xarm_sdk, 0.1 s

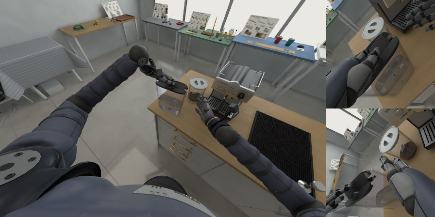R 504 -19 240, 35 93 -4, 86 -34 -39, 30, tips 56 104 75, 27 143 97, 5 153 102, -18 145 97, -40 120 89. L 542 144 247, -10 7 -99, -81 58 12, 30, tips 55 -104 75, 27 -144 97, 4 -154 102, -18 -145 98, -40 -120 88. Base. Head 14 52. Camera 123 19 649, 60 15 -79, 25 -97 0
right.set_servo_cartesian([504.4, -19.5, 239.9, -95.9, -67.0, -15.2])
right.set_gripper_position(263)
right.move_thumb(55.7, 103.5, 74.6)
right.move_index(26.6, 143.0, 96.6)
right.move_middle(4.5, 153.5, 101.9)
right.move_ring(-17.8, 145.3, 97.2)
right.move_little(-39.5, 120.2, 88.6)
left.set_servo_cartesian([541.7, 144.2, 247.3, 173.1, 0.1, -125.4])
left.set_gripper_position(265)
left.move_thumb(55.2, -103.6, 74.5)
left.move_index(26.5, -143.6, 96.7)
left.move_middle(4.4, -153.5, 101.7)
left.move_ring(-17.6, -144.7, 97.6)
left.move_little(-39.5, -120.4, 88.4)
base.move(0.0, 0.0, 0.0)
head.move(14.4, 52.0)

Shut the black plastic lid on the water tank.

right.set_servo_cartesian([504.4, -19.4, 239.9, -95.9, -67.0, -15.2])
right.set_gripper_position(262)
right.move_thumb(55.9, 103.7, 74.6)
right.move_middle(4.0, 152.9, 101.6)
right.move_little(-40.2, 123.2, 84.7)
left.set_servo_cartesian([546.9, 142.9, 246.2, 173.1, 0.1, -125.4])
left.set_gripper_position(266)
left.move_thumb(55.8, -103.8, 73.7)
left.move_index(27.0, -142.9, 96.6)
left.move_middle(4.2, -153.7, 101.6)
left.move_ring(-18.1, -145.0, 97.2)
left.move_little(-40.2, -122.9, 85.1)
base.move(0.1, 0.0, 0.0)
